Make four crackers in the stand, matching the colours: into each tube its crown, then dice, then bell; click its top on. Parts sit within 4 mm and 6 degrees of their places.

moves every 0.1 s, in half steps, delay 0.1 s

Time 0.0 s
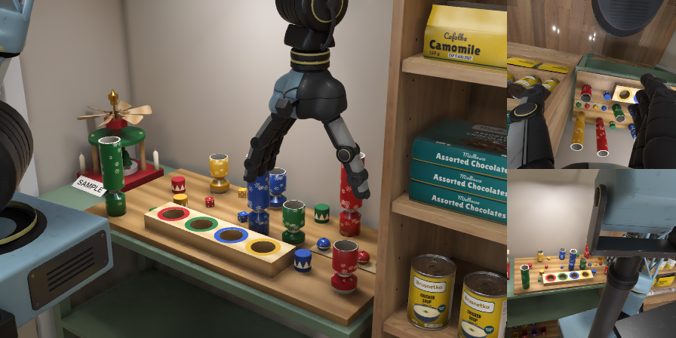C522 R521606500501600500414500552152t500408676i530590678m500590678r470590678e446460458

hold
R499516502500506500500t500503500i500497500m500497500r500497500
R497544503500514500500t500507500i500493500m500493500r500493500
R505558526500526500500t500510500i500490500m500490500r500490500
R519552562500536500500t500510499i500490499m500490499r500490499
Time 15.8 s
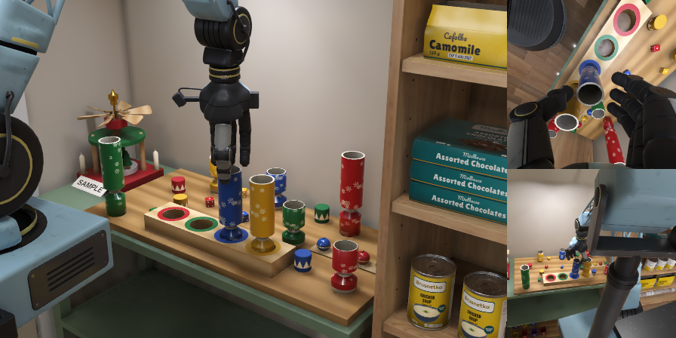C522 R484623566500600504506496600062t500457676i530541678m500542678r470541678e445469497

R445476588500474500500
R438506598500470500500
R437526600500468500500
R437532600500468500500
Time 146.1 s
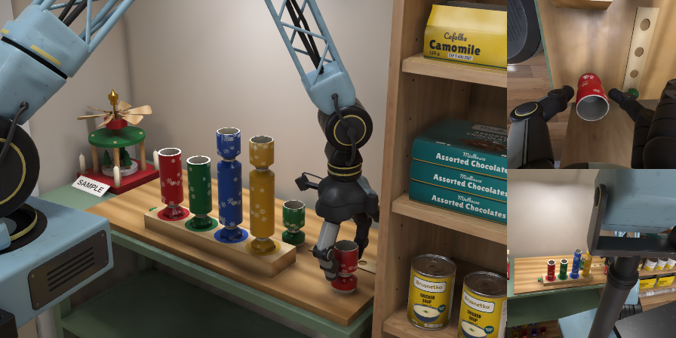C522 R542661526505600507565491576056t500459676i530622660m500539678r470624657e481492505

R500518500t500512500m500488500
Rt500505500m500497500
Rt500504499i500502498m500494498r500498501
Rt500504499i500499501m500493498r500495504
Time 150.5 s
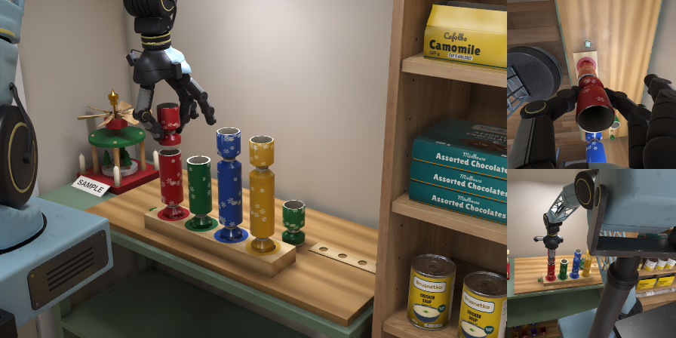C522 R452616592506600506571491569029t500472676i530595676m500525678r470595676e414469510

R502506494505500504500
R502514492510500507500
R502520492510500507500
R501520496
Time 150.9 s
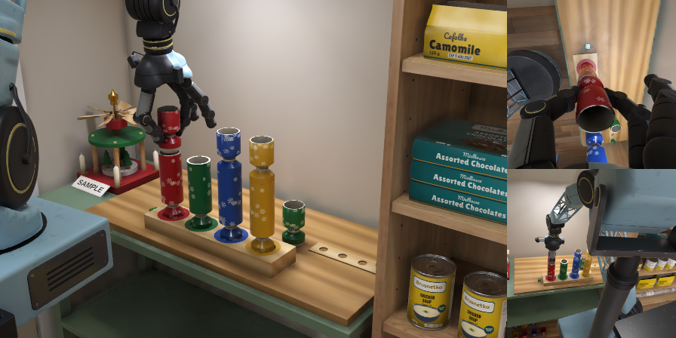C522 R453618590503599511572490569029t500472676i530595676m500525678r470595676e417468508

hold
R500504500
hold
hold
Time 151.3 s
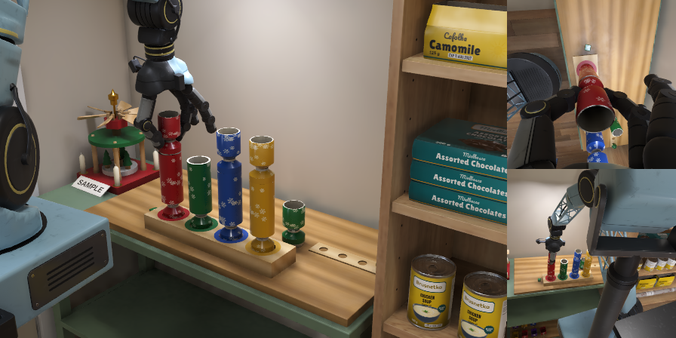C522 R453620590502599512572490569029t500472676i530595676m500525678r470595676e417469509

hold
hold
R500504500
R500508500
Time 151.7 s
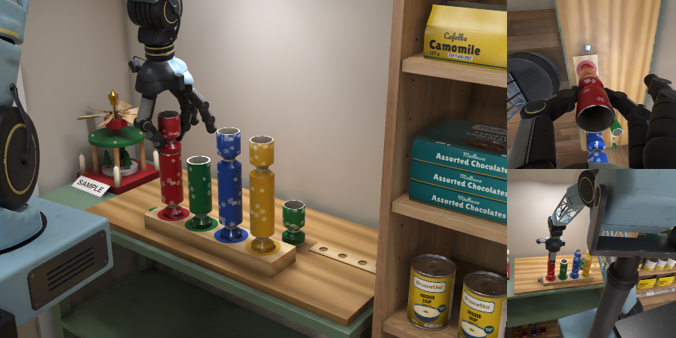C522 R453620590502599512572490569029t500472676i530595676m500525678r470595676e417469509

R500512500
R500514500
R500516500
R500520500
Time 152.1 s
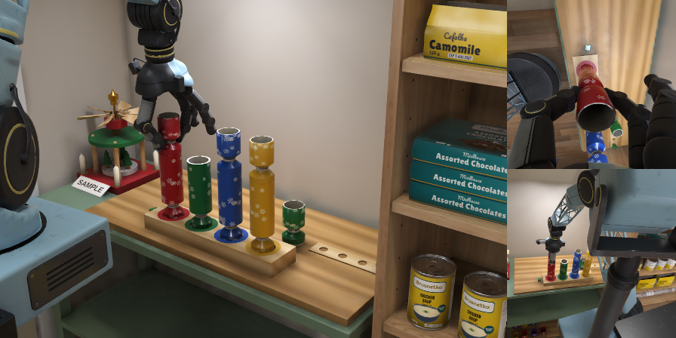C522 R453621591502599512572490569029t500473675i530595676m500525678r470595676e417469510

R500524500t500507498m500488496
Rt500503499i500504498m500493498r500505498
Ri500509496r500509496
Ri500511495r500511494
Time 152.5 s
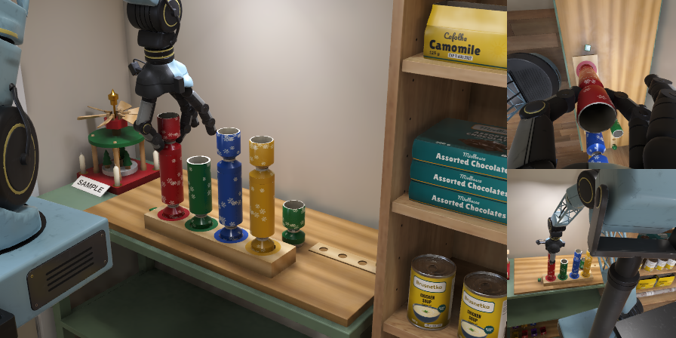C522 R452621591502599512572490569030t500473674i530599674m500526677r470599674e418470510

R501522498i500509495r500509495
Ri500505497m500494499
R500512500t500501500i500499500m500497500r500499501
R500500500t500499500i500495503m500500501r500495503
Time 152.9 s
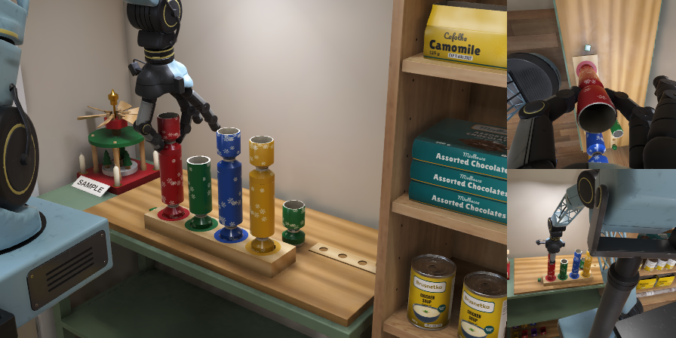C522 R452621590502599512572490569030t500473674i530607670m500526677r470607670e418470510

R502498501m500501500
Rt500499500
Rt500498500m500501499
R500498500t500497500m500502499
Rt500492501i500505497m500507500r500505497
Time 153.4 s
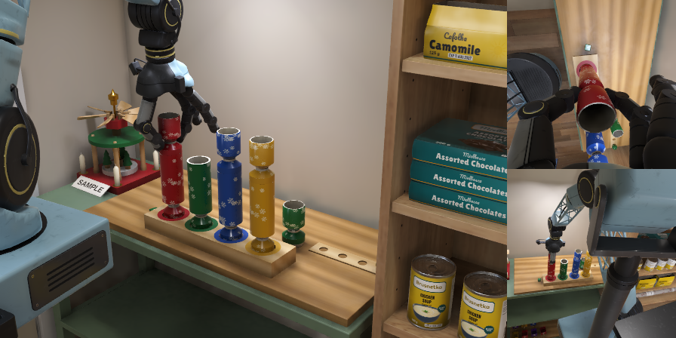C522 R453621591502599512572490569033t500472674i530602673m500527677r470603673e418470510

Rt500486501i500514491m500513501r500513492
Rt500487501i500516490m500512501r500516489
Ri500514490r500514489
Ri500509493r500510492
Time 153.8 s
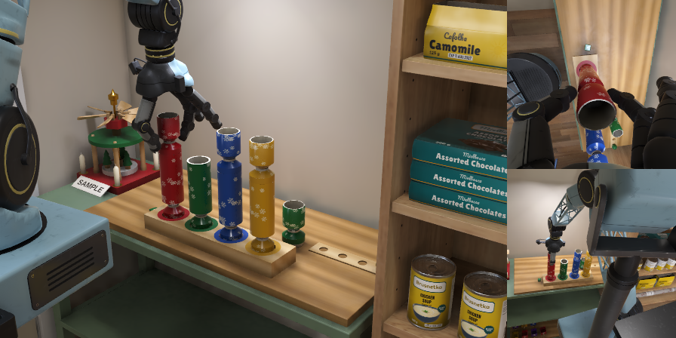C522 R453621591502599512572490569057t500459675i530617664m500539678r470616664e418469510

Ri500505496
R500480500r500504497
R498456501i500503497
R484472518494502498500i500502498
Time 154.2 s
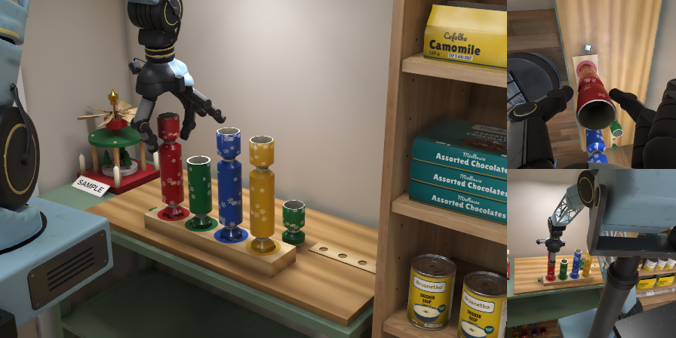C522 R453620591502599512572490569062t500456675i530623659m500541678r470624658e417469509

R467518542489504495500
R452566563479506492500e476554595
R449588566476508489500e492572610
R459596555476510489500e509580609
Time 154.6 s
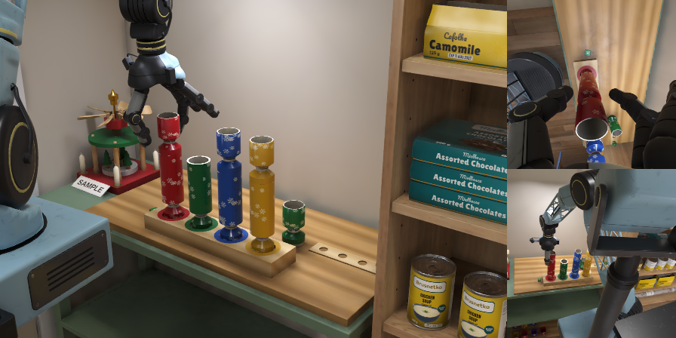C522 R445623599506600502574495567062t500456675i530624657m500541678r470625657e413477523

R469602543478510489500e501584602
R477608527486506492500e492582589
R486616511493502496500e492574575
R498604499
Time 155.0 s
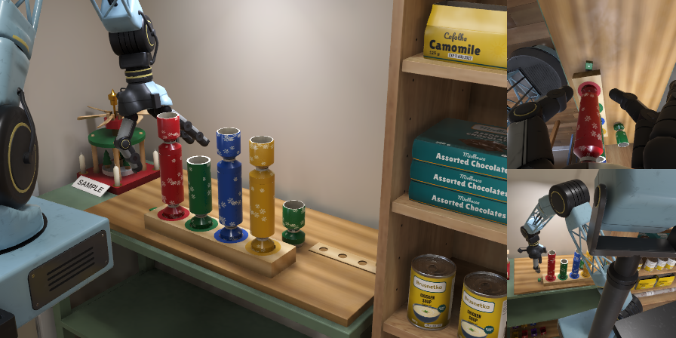C522 R439645607512598487577499563062t500456675i530624657m500541678r470625657e413494542

R503584497
R502550499
R500520500
hold
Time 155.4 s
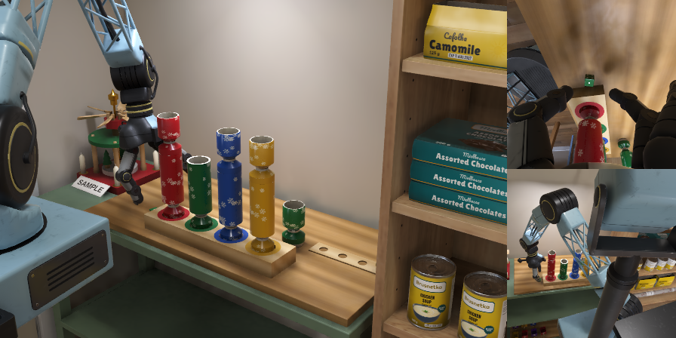C522 R439660607512598487577499563062t500456675i530624657m500541678r470625657e413501548

hold
R501502498502502501500
R500510494500508500500t500503500m500497500
R499518489500514500500t500507500m500493500
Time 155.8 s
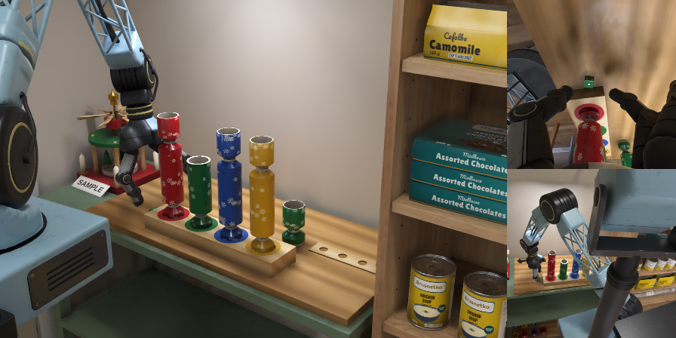C522 R440661607512599488578498563062t500456675i530624657m500541678r470625657e413501548

R498522493500512500500t500510500m500490500
R499522498t500511500m500489500
R501520498t500511500m500489500
R501520498t500511500m500489500
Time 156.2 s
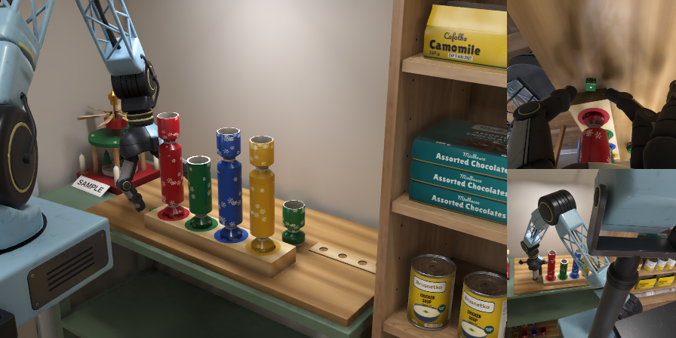C522 R439664606511598487582498557044t500465676i530624657m500532678r470625657e413503550

R500516500t500511500m500489500
R500514500t500501500m500498500
R500512500t500504499i500496503m500493498r500497503
R500510500t500501500i500501500m500498500r500500499
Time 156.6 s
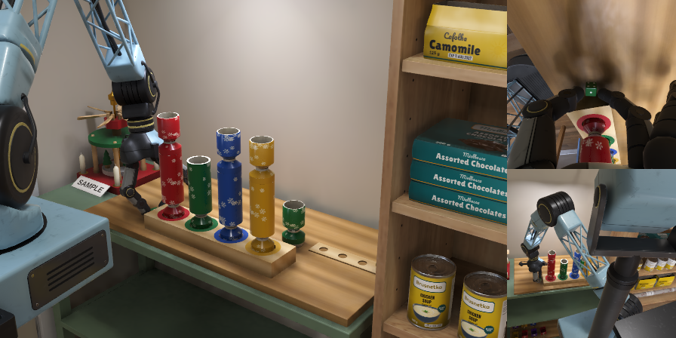C522 R439668606511598487582498557022t500476676i530624657m500521678r470625657e413506551

Rt500504501r500501499
hold
Rt500501499i500500501m500497499r500501500
Rt500503498i500495504m500492497r500493506
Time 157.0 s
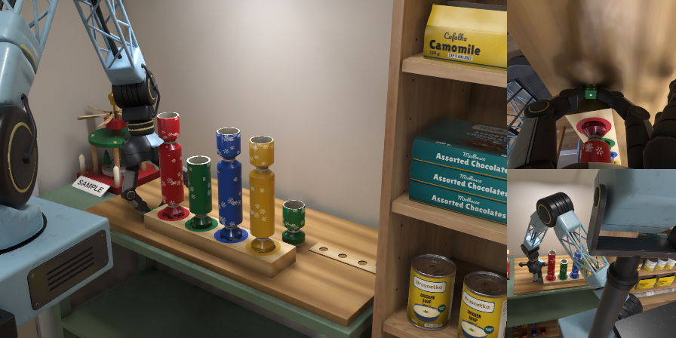C522 R439669606511598487582498557019t500477676i530624657m500519678r470625657e413506552

Rt500506497i500493506m500488495
Ri500492506m500490496r500490508
R501496498t500507498i500492506m500490497r500494505
R500474500i500492506r500496503
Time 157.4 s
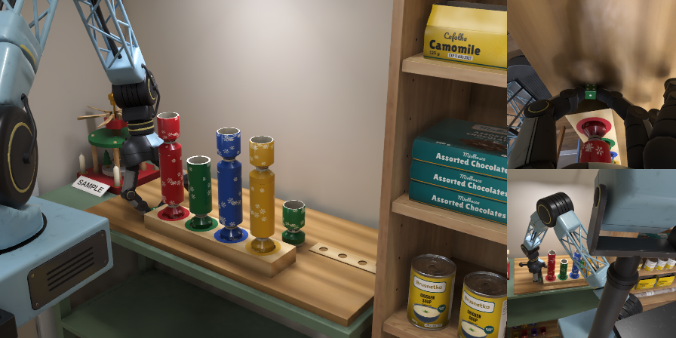C522 R439669606511598487582498557016t500478675i530617663m500517677r470612667e413506552

R500448500500502500500t500507498i500492505r500498502
R500416500t500507498i500492505m500489496
R500394500500504500500i500492505r500498501
R502380501500506500500i500492505
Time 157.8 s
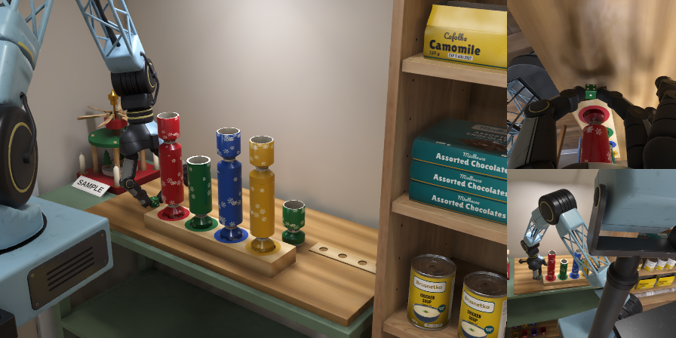C522 R439657606511599487582498557015t500478675i530607670m500517677r470608670e412497544

R502378501i500492504
R502380501498506499500i500492504
R499380502498506499500
R500378500498506499500
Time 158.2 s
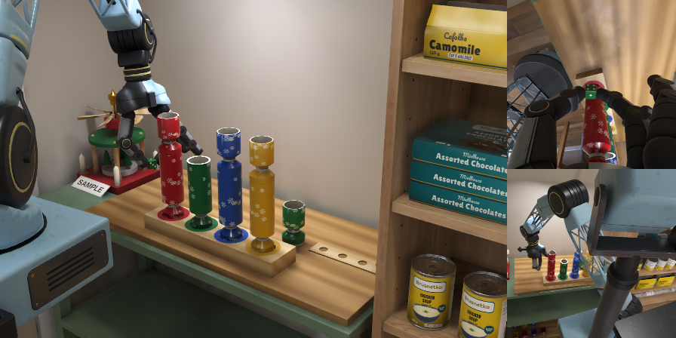C522 R440632605511599487585498553015t500478675i530598675m500517677r470604673e411484531

R503380497498506499500
R515384490498506499500
R530390477498506499500
R552410457499506502500
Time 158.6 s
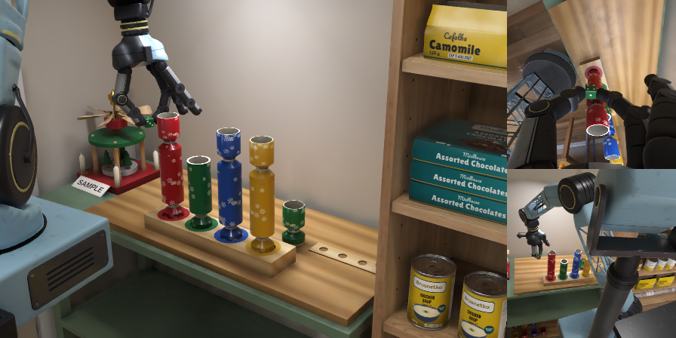C522 R441607604510598486587498549015t500478675i530596676m500517677r470603673e411474519

R568434439499506502500
R582468426498506499500
R587496426498506499500
R582534428498506499500
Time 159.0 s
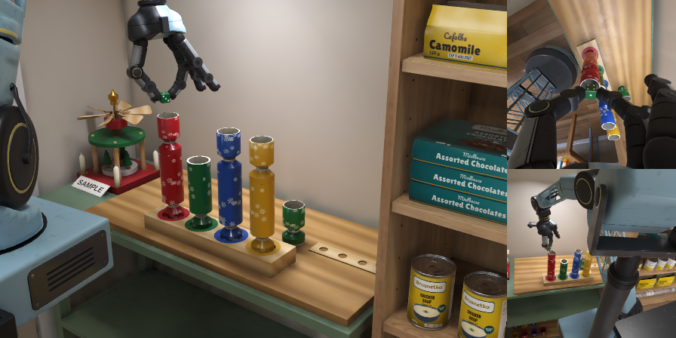C522 R455596591510599486589498546015t500478675i530596676m500517677r470603673e416468507

R571562437
R548590456498504499500
R529600473500506500500
R514590487
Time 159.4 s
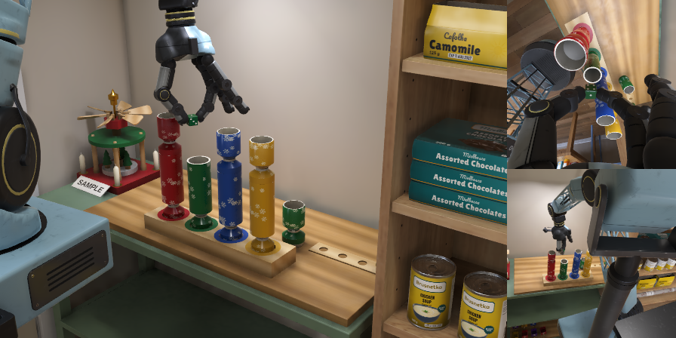C522 R467607580509598485590499543015t500478675i530596676m500517677r470603673e420469509

R506568493501502498500
R501536498
R498512499
hold
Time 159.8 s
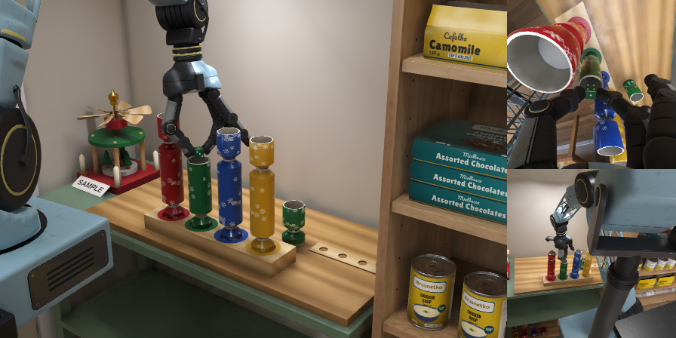C522 R469622579509598485591498541015t500478675i530596676m500517677r470603673e423474517

hold
R500502500t500505498i500499500m500491497r500503498
R501506498t500502499m500497499r500501499
R501506498t500499500i500501500m500501500r500501500
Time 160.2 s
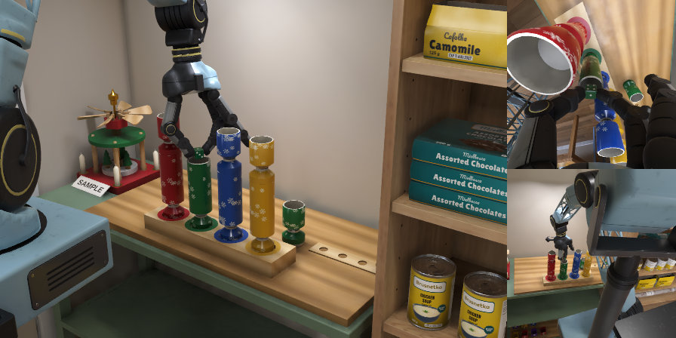C522 R469622579509598485591498541016t500478675i530595676m500517677r470603673e423474517

Ri500501500
Rt500499500m500501500
Rt500499500r500501499
Rt500496500i500503498m500504500r500502499
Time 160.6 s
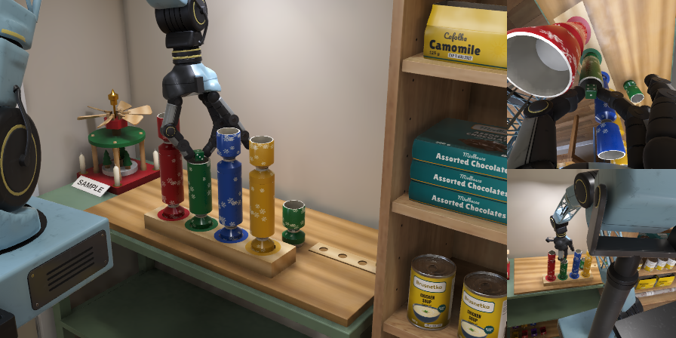C522 R469623578509598485591498541019t500477675i530596676m500519678r470603673e423474517

Rt500493500i500512494m500508500r500509494
Rt500491500i500517490m500510500r500514491
Rt500494500i500516490m500508500r500512491
Ri500515489r500507494
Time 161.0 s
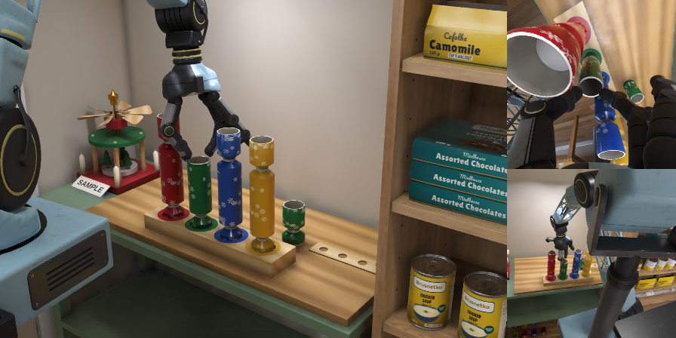C522 R469623578509598485591498541034t500470675i530609669m500527678r470613667e423474517

Ri500512491r500509492
R500484500t500496500i500509493m500504500r500507494
R502458499500498500500t500493500m500507500r500506495
R516428494500496500500i500502498
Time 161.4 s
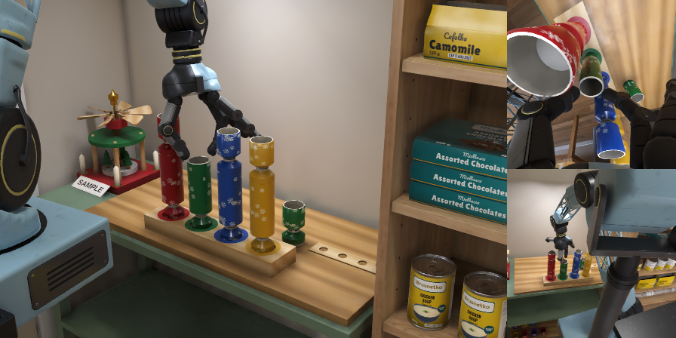C522 R469621579509598485591498541042t500466675i530623658m500532678r470623658e422473515

R535408487499492502500r500501499
R561408476499490502500
R583424466499490502500
R601450461499490502500
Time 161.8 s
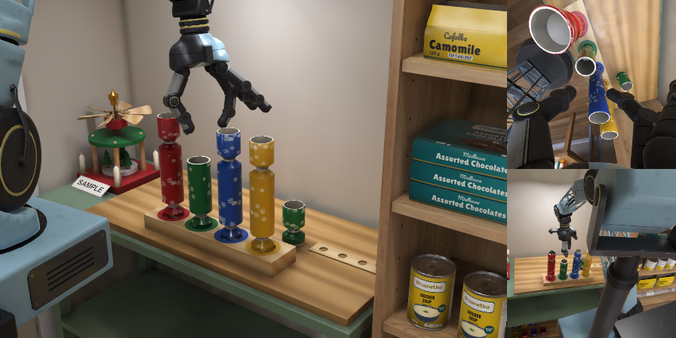C522 R476605576509599486589498546052t500461676i530624657m500537678r470624657e423468506

R611474458499490502500
R615490457500488500500
R616500455500488500500
R616508455500488500500
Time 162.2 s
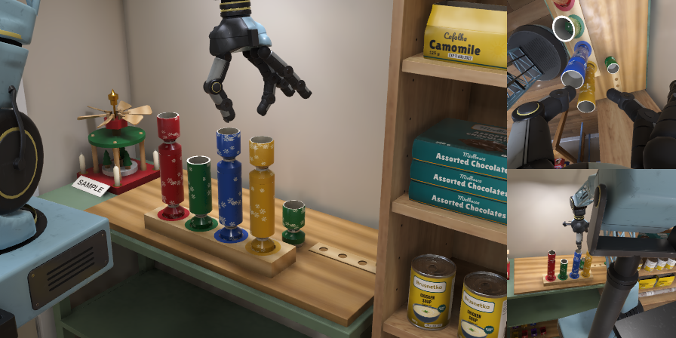C522 R498598567509599487585499553052t500461675i530624657m500537678r470624657e431467502

R617512455500488500500
R616518455500486500500
R613522456502486501500
R609536457502488501500
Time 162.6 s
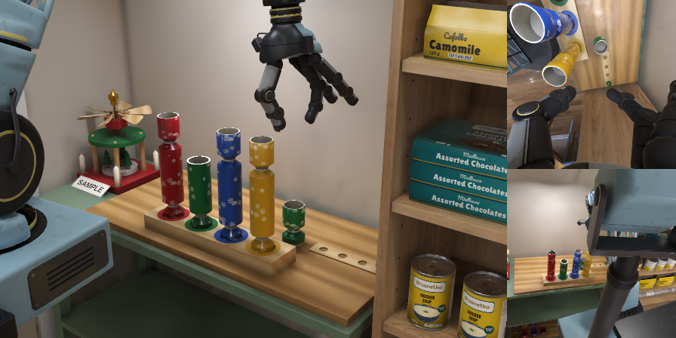C522 R522600558509599487580500560052t500461675i530624657m500537678r470624657e442470503

R606546458500488500500
R599562462500488500500
R589576466500488500500
R578588469502488499500
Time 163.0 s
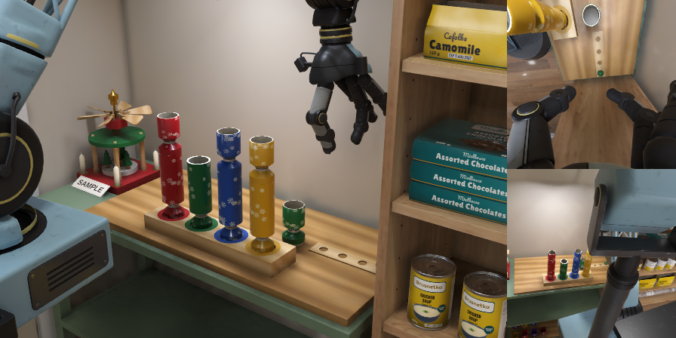C522 R546611549509599488573501568052t500461675i530624657m500537678r470624657e461480506

R566600474502488499500
R552608480500488500500
R537616486500488500500
R526620489501488498500
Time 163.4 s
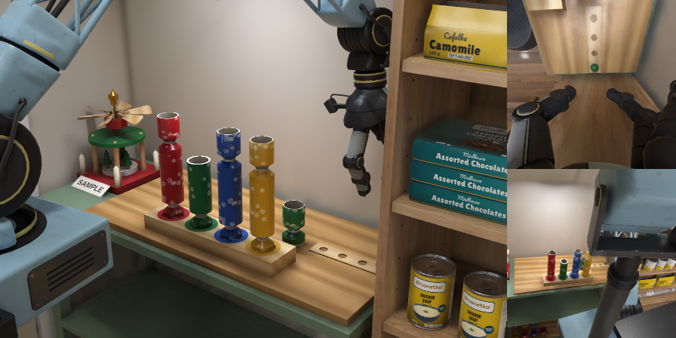C522 R559632543509599489567502574052t500461675i530624657m500537678r470624657e476492511

R517618492502490499500
R509606497502492501500
R504584499500494500500
R500550500501496498500
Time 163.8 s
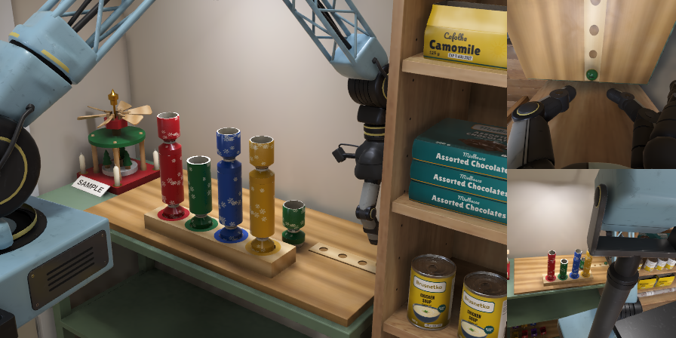C522 R563653542509599490563502578052t500461675i530624657m500537678r470624657e484502514

R498520501
hold
R498500499
hold
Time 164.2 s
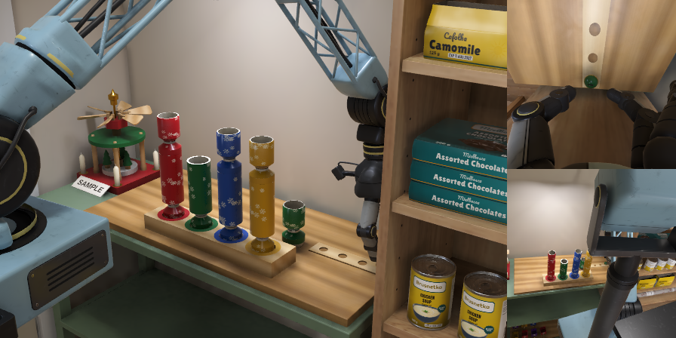C522 R563660542510599490561501579052t500461675i530624657m500537678r470624657e486505515

hold
R500518500t500501500m500499500
R501534498t500504500m500496500
R501544498
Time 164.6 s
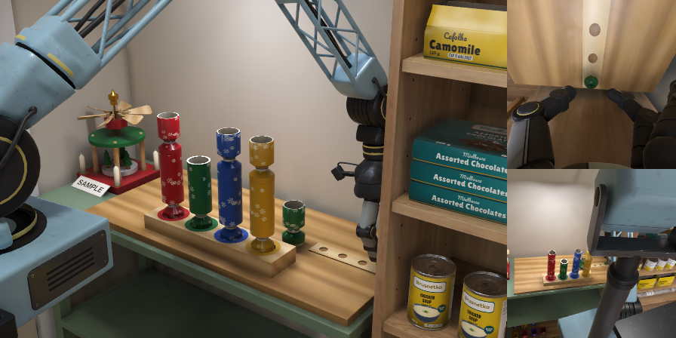C522 R563662542510599490561501579052t500461676i530624657m500536678r470624657e488508516

R500538500t500504500m500496500
R498528499t500504500m500496500
R498520499t500502500i500499501r500499501
R500508500t500508498i500495504m500488497r500495504
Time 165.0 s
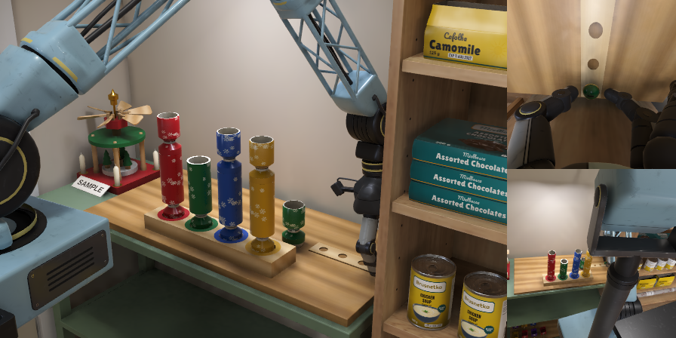C522 R563669542510599490561501579043t500466676i530624657m500532678r470624657e490511518

Rt500502500i500501500m500499500r500501500
R500502500t500505499i500500501m500493499r500499501
Rt500498501i500503498m500504502r500503498
Rm500504502
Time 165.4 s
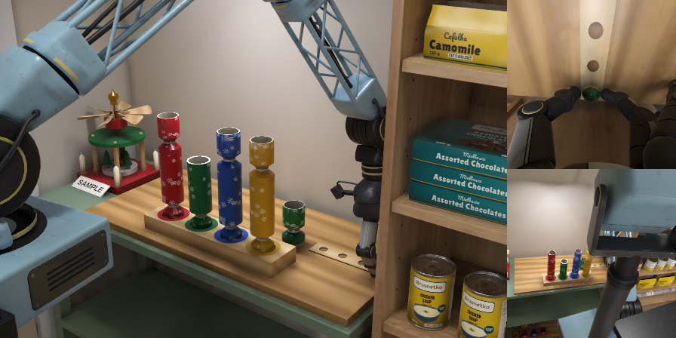C522 R563670542511599490561501579032t500470675i530624657m500525677r470623658e490512518

Rt500499501m500502501
Rt500504501m500498501
Rm500497501
Rt500505500m500497501
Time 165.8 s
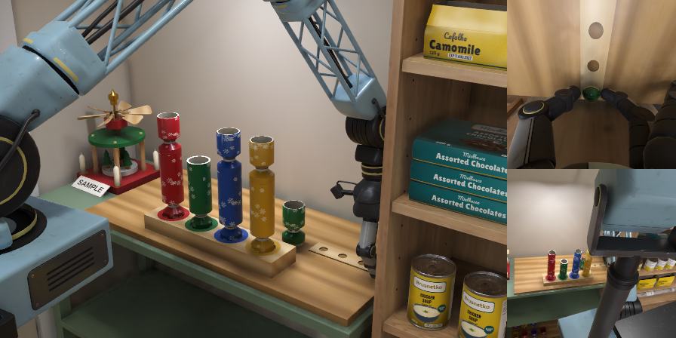C522 R563670542511599491561501579031t500471676i530625657m500525678r470625657e490512518

R500502500t500501500m500499500
Rt500507498i500498502m500489497r500498502
Rt500514495i500494505m500480492r500494505
Rt500518494i500491507m500475490r500492507
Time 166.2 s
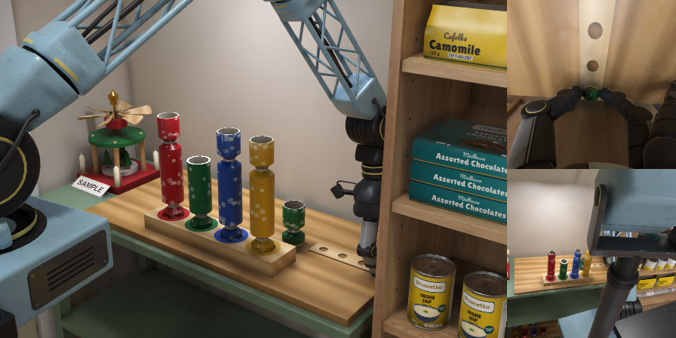C522 R563670542511599491561501579025t500474676i530623659m500522677r470623659e490512518

Rt500514495i500492506m500480492r500492506
Rt500512496i500492506m500482494r500492506
Rt500513496i500492505m500480493r500492506
Rt500515495i500492505m500478492r500492505
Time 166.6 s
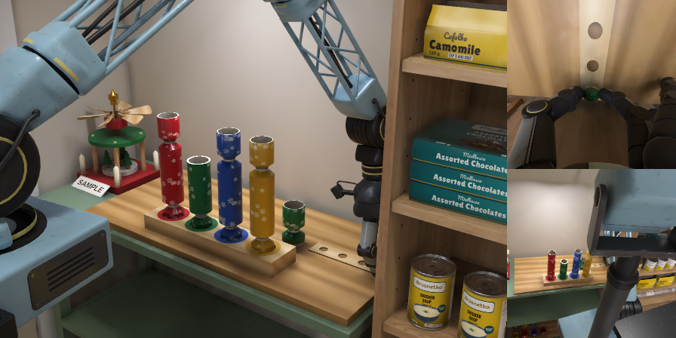C522 R563670542511599490561501579023t500475675i530613666m500522677r470614666e490512518

Ri500492505m500477491r500492505
Ri500492505r500494504
Rt500514495i500492505m500478492r500493504
Ri500492504r500495503
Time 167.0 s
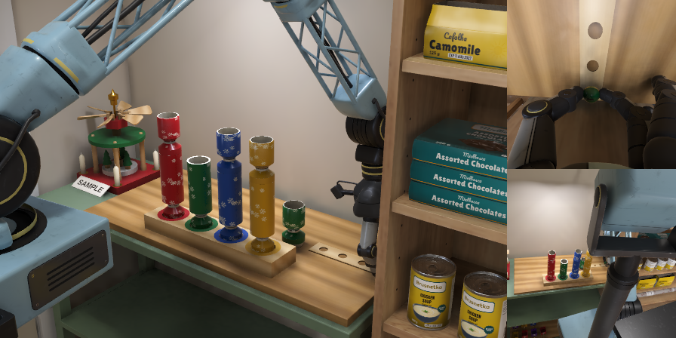C522 R563670542511599490561501579023t500475675i530602673m500522677r470604672e490512518

hold
hold
R500472500t500513495i500496501m500479492r500499500
R498440501499502502500
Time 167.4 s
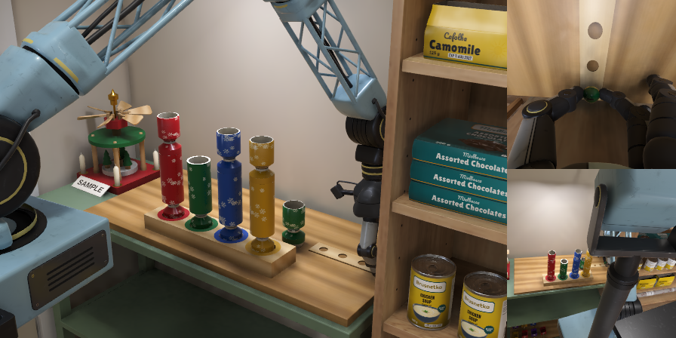C522 R563670542511599491561501579023t500475675i530598675m500522677r470601674e490512518

R495402503501504502500t500512496i500498501m500480493r500499500
R489384503501506502500t500508498i500499501m500487496r500497501
R483374508501506502500t500510497m500485495r500496502
R474372511501508502500t500511496m500483494r500496502
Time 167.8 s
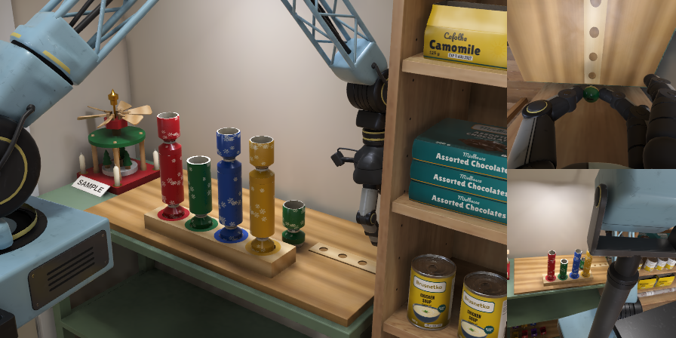C522 R561649542509599491563501577024t500475676i530594676m500521677r470598675e484501513

R464376516501508502500t500513495m500482493r500497501
R453380517501508502500t500512496i500501500
R439388524501508504500m500482494
R429396529503508505500t500512496
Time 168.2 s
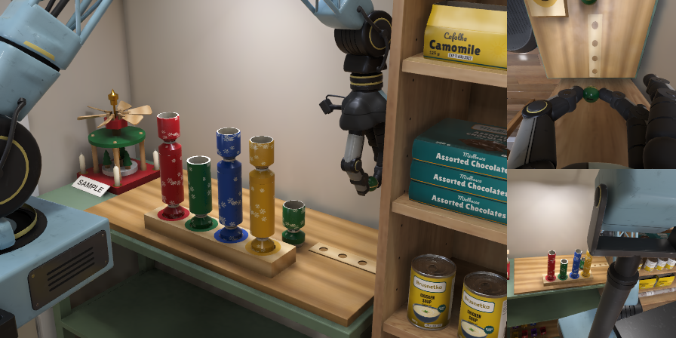C522 R551622546507599493568500573023t500475676i530595677m500521677r470594676e467483505

R415408533503508503500
R406420537501508502500
R394434540501508504500
R391450545501510504500
